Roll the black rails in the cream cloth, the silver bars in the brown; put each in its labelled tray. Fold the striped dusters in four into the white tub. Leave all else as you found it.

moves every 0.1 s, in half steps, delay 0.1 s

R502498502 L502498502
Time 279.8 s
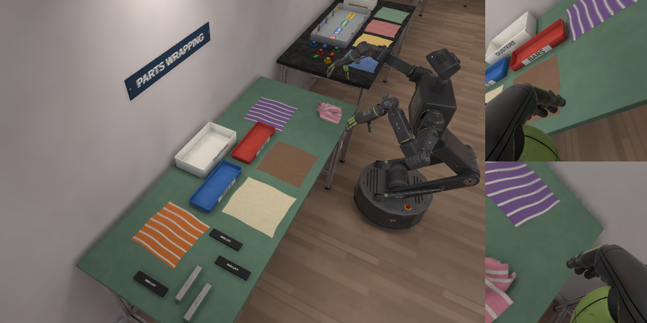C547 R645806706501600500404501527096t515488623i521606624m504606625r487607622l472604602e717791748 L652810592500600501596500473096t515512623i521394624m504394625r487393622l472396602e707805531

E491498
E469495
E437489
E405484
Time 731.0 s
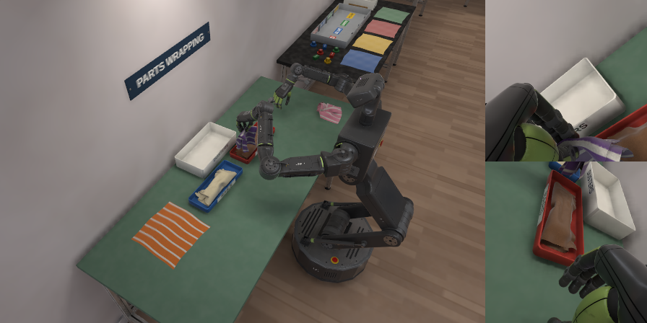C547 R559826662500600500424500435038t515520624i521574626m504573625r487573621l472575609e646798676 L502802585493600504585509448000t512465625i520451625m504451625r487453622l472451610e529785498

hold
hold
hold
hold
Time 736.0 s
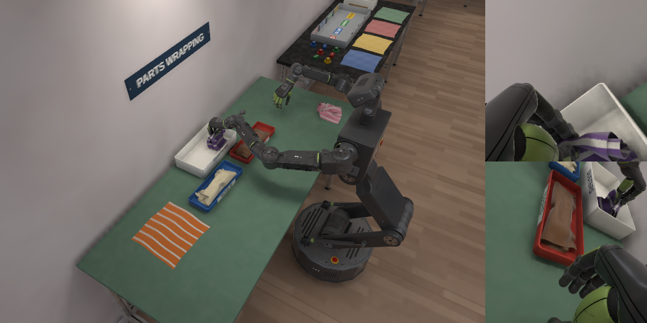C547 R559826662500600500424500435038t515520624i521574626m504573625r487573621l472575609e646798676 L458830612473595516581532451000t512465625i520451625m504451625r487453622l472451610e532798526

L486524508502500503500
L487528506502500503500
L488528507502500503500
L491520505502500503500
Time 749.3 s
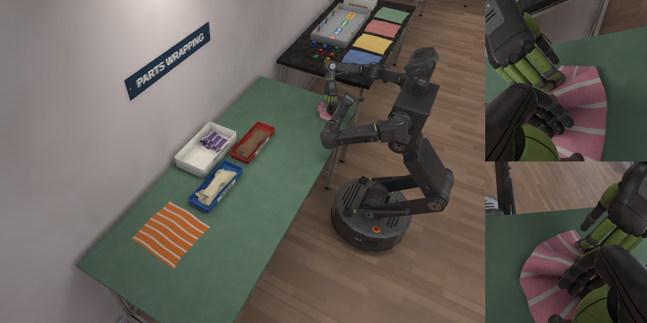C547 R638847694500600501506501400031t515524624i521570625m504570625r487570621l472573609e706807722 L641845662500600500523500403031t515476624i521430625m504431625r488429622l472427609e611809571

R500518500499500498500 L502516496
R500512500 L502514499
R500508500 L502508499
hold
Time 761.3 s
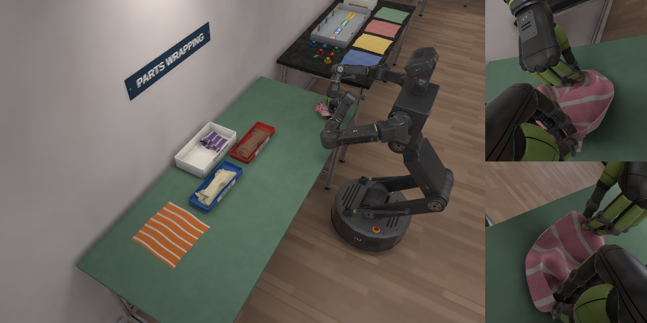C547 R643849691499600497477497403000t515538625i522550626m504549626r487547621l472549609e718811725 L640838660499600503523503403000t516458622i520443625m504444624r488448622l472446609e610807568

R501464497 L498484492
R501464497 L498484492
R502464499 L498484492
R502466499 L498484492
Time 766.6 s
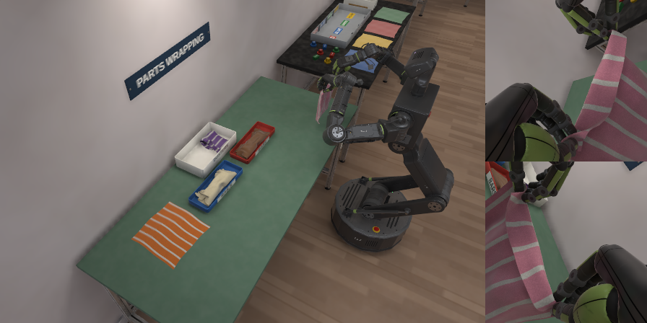C547 R634787682468593519406472479000t515538625i522550626m504549626r487547621l472549609e715784730 L611785644468593520519527405000t516458622i520443625m504444624r488448622l472446609e607782548

hold
hold
R515498491498506497500 L515498491499496498500
R529498482494514494500 L529500482499494494500
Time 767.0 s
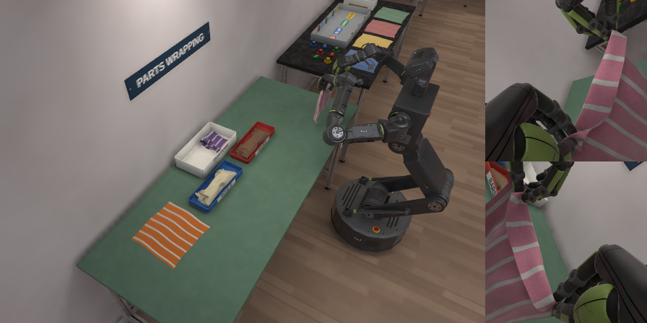C547 R635787682468593519406472480000t515538625i522550626m504549626r487547621l472549609e715784730 L612785644468593519519526405000t516458622i520443625m504444624r488448622l472446609e607782548

R538500474490522495500 L539500476495490489500e501484497
R542502472487526494500 L541502475496488486500e502482499
R537504480486528492500 L536504478496488486500
R528506485487530489500 L529506482493488485500
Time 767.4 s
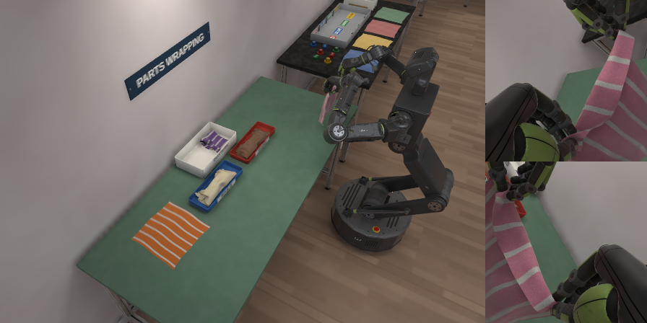C547 R643788676476596516403475498000t515538625i522550626m504549626r487547621l472549609e713781729 L620786639475596515528522407000t516458622i520443625m504444624r488448622l472446609e607779547

R519508489487530489500 L520506490493488485500
R512510493486528492500e488478491 L510510494496488486500
R502514499491518494500e503480501 L500514500496492490500
R493516507495506496500e507492500 L491518505496498493500
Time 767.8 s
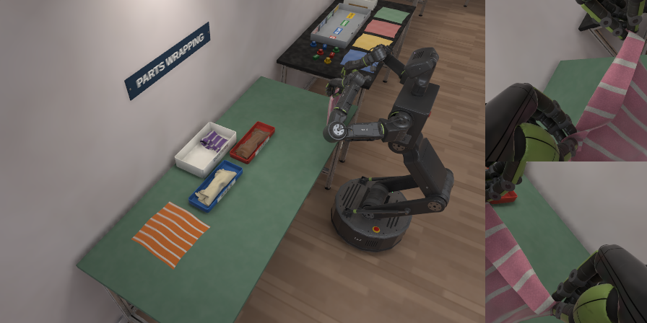C547 R647791674485598510404483521000t515538625i522550626m504549626r487547621l472549609e710778727 L623789637484598510539515409000t516458622i520443625m504444624r488448622l472446609e607778549

R482522513498502497500e504510502 L482522513
R474526518498500497500e501520502 L475526517499500498500
R469528519e501524502 L471528518499500498500
R469526519499500498500e501518502 L471528518498500497500
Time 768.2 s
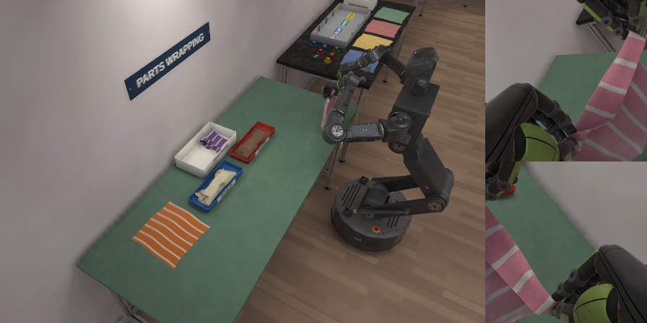C547 R642796677488599508404487523000t515538625i522550626m504549626r487547621l472549609e711779727 L619794640487599508539512409000t516458622i520443625m504444624r488448622l472446609e607781549

R473524517498500497500 L471524518498500497500
R473524517498500497500 L473522517
R471524518498500497500 L473524517499500498500
R471524518 L471526518498500497500
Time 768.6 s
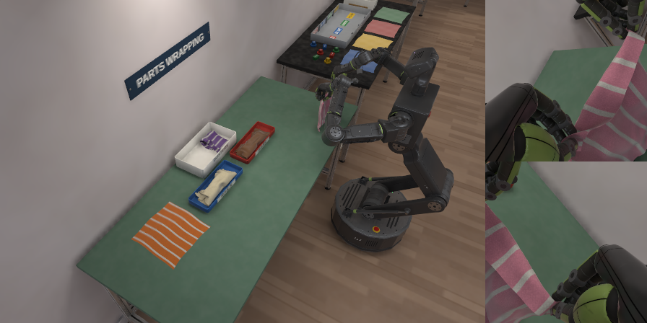C547 R635802681491599507403490523000t515538625i522550626m504549626r487547621l472549609e710783727 L612800644490599506539510409000t516458622i520443625m504444624r488448622l472446609e607785551

R471524518499500498500 L471526518498500497500
R471526518498500497500e490528495 L471524518498500497500
R471526518495500496500 L471526518497500495500
R470528520495500496500 L469528519497500495500
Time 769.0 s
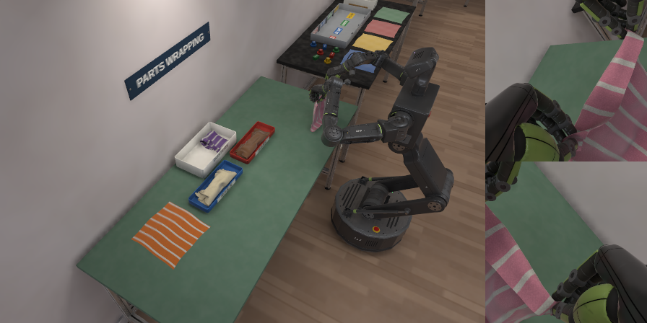C547 R628808686494600505403493523000t515538625i522550626m504549626r487547621l472549609e708787727 L605806648493600504540506408000t516458622i520443625m504444624r488448622l472446609e607788553

R470530520497500495500 L469530519497500495500
R471530518496500493500 L471530518496500493500
R471530518496500493500 L471530518497500495500
R471530518498500497500 L471530518498500497500
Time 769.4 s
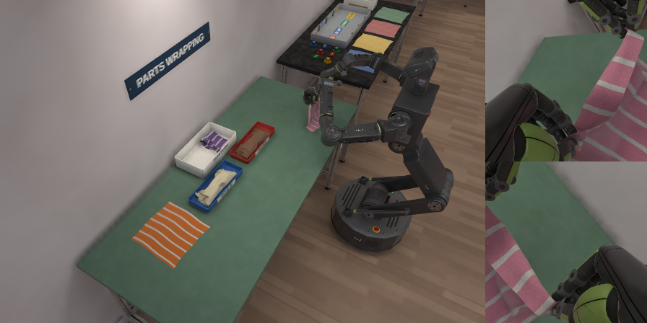C547 R621816690499600501403499523000t515538625i522550626m504549626r487547621l472549609e706791725 L598814652498600501540501408000t516458622i520443625m504444624r488448622l472446609e606791557

R473530517499500498500 L473534517
R475530517 L476532515
R480524512 L481524511
R488516507 L488516507
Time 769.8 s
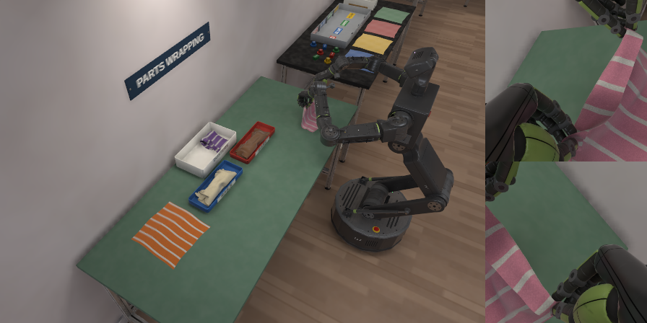C547 R615823694501600500403501523000t515538625i522550626m504549626r487547621l472549609e704794724 L592821656500600500540500408000t516458622i520443625m504444624r488448622l472446609e607794560

R495508503 L495506503
L500500500
hold
hold
hold
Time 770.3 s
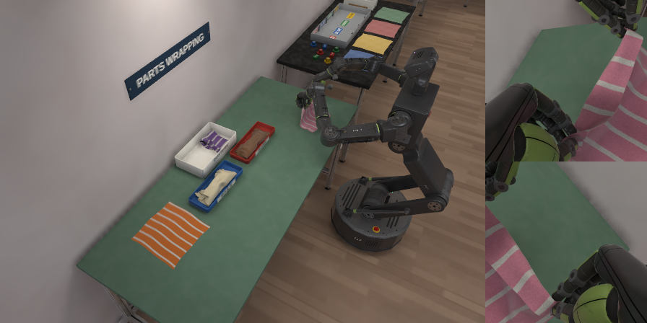C547 R614825695501600500403501523000t515538625i522550626m504549626r487547621l472549609e703795723 L590823657499600500540500408000t516458622i520443625m504444624r488448622l472446609e607796561

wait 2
R510486494500504500500 L510486494
R520472488501508502500 L519472489
R529458482501512502500 L527458483
R534452479500514500500 L535452481501500497500e497474488
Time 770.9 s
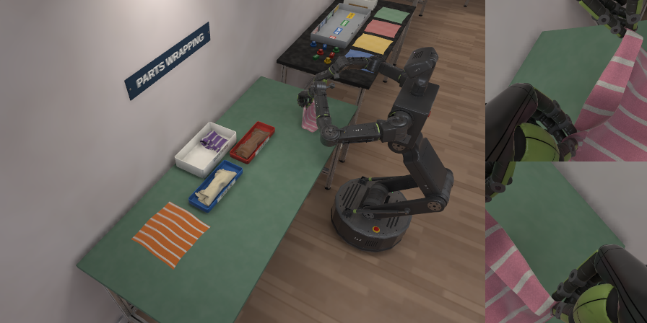C547 R616821693500600501404500527000t515538625i522550626m504549626r487547621l472549609e704794723 L593819656499600500540500408000t516458622i520443625m504444624r488448622l472446609e607794560

R537450475498514501500 L538450477
R537452475498516501500e499470503 L538450477
R538452477501516502500 L538450477501500502500
R540452478502514503500 L538452477502500503500
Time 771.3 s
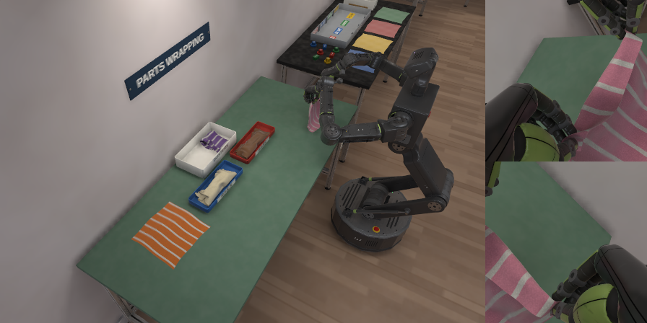C547 R624811688499600500408499538000t515538625i522550626m504549626r487547621l472549609e704789724 L601809651500600501540501408000t516458622i520443625m504444624r488448622l472446609e606789557

R541452475503514505500 L539450476503500505500
R541454475503516505500e500460500 L541452475503500505500
R541454475504516507500e504442500 L541454475504500507500
R541454475504516507500e512428500 L541454475505500509500
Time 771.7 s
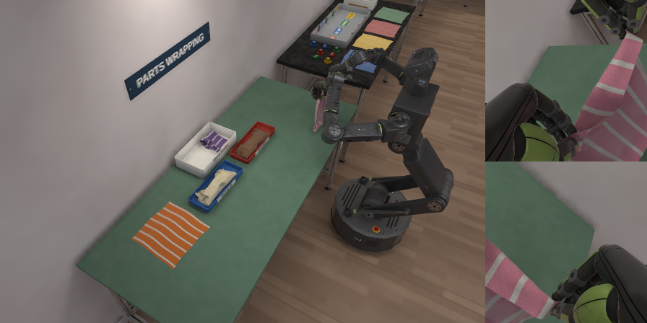C547 R632800683494600503413494549000t515538625i522550626m504549626r487547621l472549609e704782724 L609798646496600503540505408000t516458622i520443625m504444624r488448622l472446609e606785554

R543456474502516508500e513424494 L541454475504500507500
R542456477502516508500e514428492 L539454476504500507500
R535464481503512505500e513438490 L532466480501500506500
R524476485502508503500e511452491 L522476486500500504500
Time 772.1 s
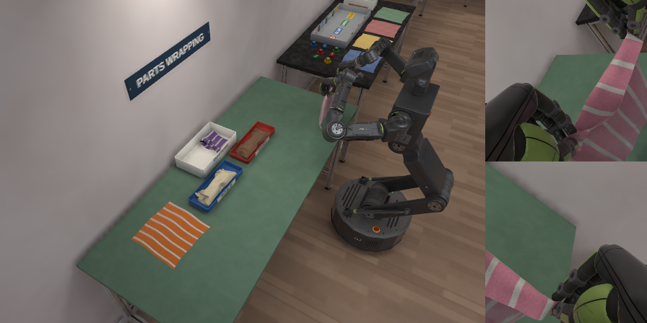C547 R641791678488599506420487559000t515538625i522550626m504549626r487547621l472549609e707766723 L617789640490599507539511409000t516458622i520443625m504444624r488448622l472446609e607779551

R512488493e506476494 L513488494
Re503492498
hold
L502496499
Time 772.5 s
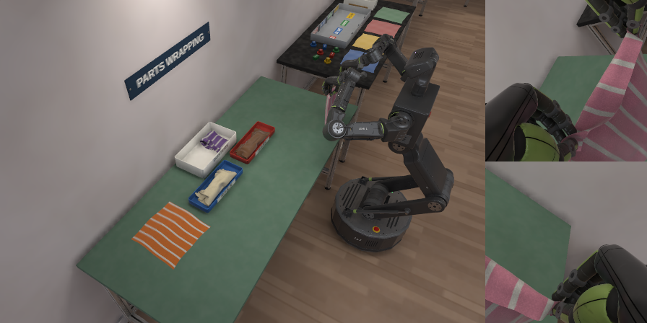C547 R643789677488599507422486560000t515538625i522550626m504549626r487547621l472549609e708759722 L619787639488599507539511409000t516458622i520443625m504444624r488448622l472446609e607777551

hold
L502498499
hold
hold
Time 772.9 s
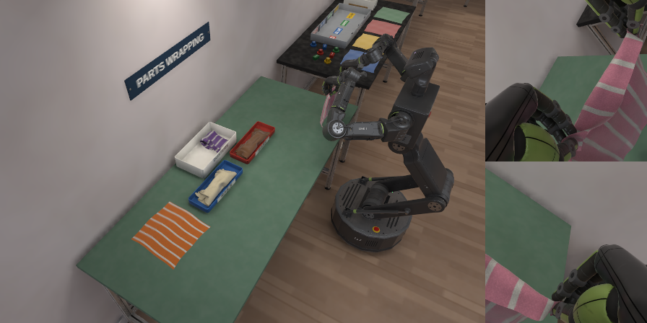C547 R643789677488599507422486560000t515538625i522550626m504549626r487547621l472549609e708759722 L619787639489599507539511409000t516458622i520443625m504444624r488448622l472446609e607777551

hold
hold
hold
R479498515501498502500e507490500 L480498512501500502500
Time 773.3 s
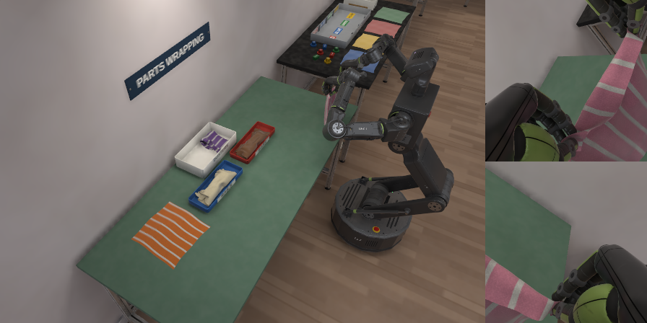C547 R643789677488599507422486560000t515538625i522550626m504549626r487547621l472549609e708759722 L619787639489599507539511409000t516458622i520443625m504444624r488448622l472446609e607777551

R453498531504496502500e507490500 L455498530502500503500
R431496544504494502500e498504501 L431498544502500503500
R416498551504490502500e488516500 L416498551503500505500
R416498554505488504500e481526500 L416498551504500507500
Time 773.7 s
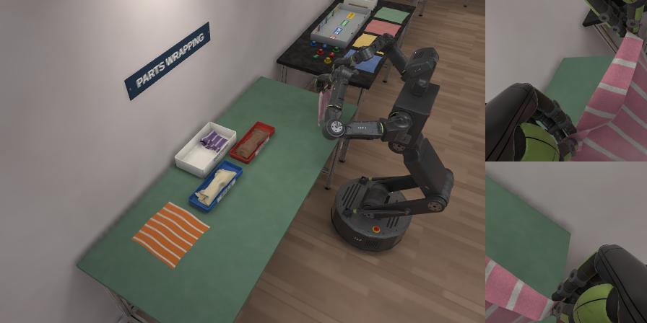C547 R631789684487599509419484557000t515538625i522550626m504549626r487547621l472549609e709759722 L607787647487599508539513409000t516458622i520443625m504444624r488448622l472446609e607778554

R423496550506490506500 L421498548504500507500
R428496544506490506500 L428498544504500507500
R433496541506490506500 L435498540506500506500
R440496539506490506500 L440496536506500506500
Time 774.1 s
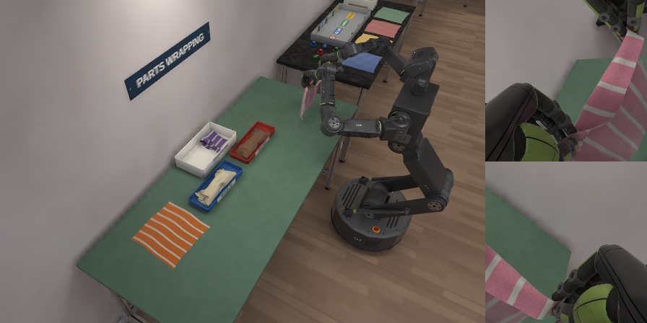C547 R613789695484598511416480550000t515538625i522550626m504549626r487547621l472549609e704763721 L590787657483598510538516409000t516458622i520443625m504444624r488448622l472446609e606779562

R445498533506490506500 L445496533504500507500
R452496529506490506500 L455498530504500507500
R459498525506488506500 L462498526504500507500
R468496520504488507500e493506497 L468496520504498507500
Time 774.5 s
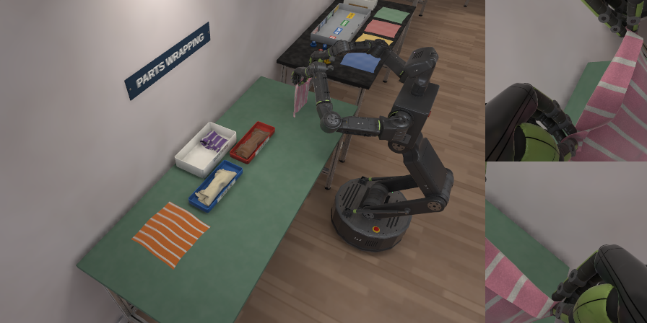C547 R601789703480597514413476542000t515538625i522550626m504549626r487547621l472549609e700766720 L578787665479597513537520410000t516458622i520443625m504444624r488448622l472446609e606780569

R475496517506490506500 L474496516504500507500
R484496512506490506500 L483496510504500507500
R490498506505490504500 L490498506503500505500
R497500502 L497500502
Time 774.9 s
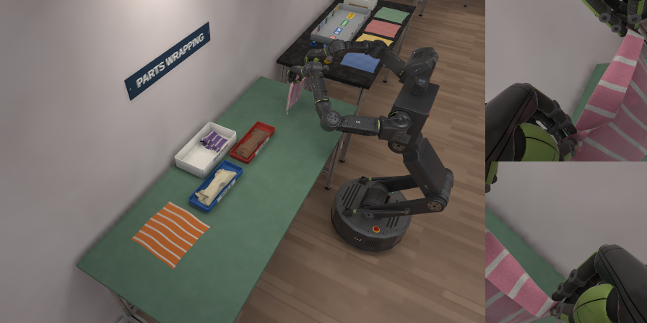C547 R596789706475596515410471534000t515538625i522550626m504549626r487547621l472549609e699767719 L572787668475596516537524410000t516458622i520443625m504444624r488448622l472446609e607780572

R503504498500498500500 L503504498500500500500
R509512495499498498500 L509512495499500498500
R512520493498498497500 L514520492498500497500e498502489
R515526491497500495500 L517524490497500495500e498506489
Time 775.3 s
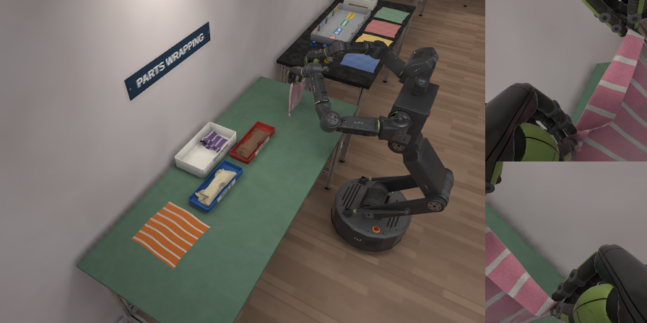C547 R596791706476596515409472531000t515538625i522550626m504549626r487547621l472549609e700768720 L572789668475596515537524410000t516458622i520443625m504444624r488448622l472446609e607781571

R517526490 L517524490497500495500
R519526489498500497500 L519528489497500495500
R519524489497500495500 L519524489498500497500
R519524489496500493500 L519522489497500495500
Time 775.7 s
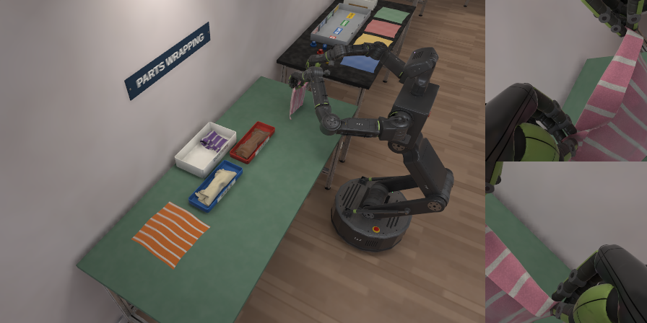C547 R600797704479597513409475532000t515538625i522550626m504549626r487547621l472549609e701771721 L576795666479597513537520410000t516458622i520443625m504444624r488448622l472446609e606783569

R519520489496500493500 L519520489496500493500
R520520487496500493500 L520520487496500493500
R522520486496500493500 L522520486496500493500
R522520486495500491500 L524520485495500491500
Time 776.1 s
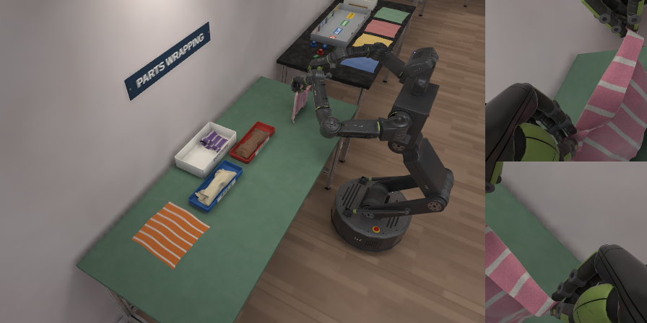C547 R604803701484598510407481533000t515538625i522550626m504549626r487547621l472549609e702772723 L580800663483598510538516409000t516458622i520443625m504444624r488448622l472446609e606786566

R524520485495500491500e504500502 L524518485495500491500
R524518485496500493500 L524518485496500493500
R526518484496500493500 L526520484496500493500
R526522484496500493500 L526520484496500493500
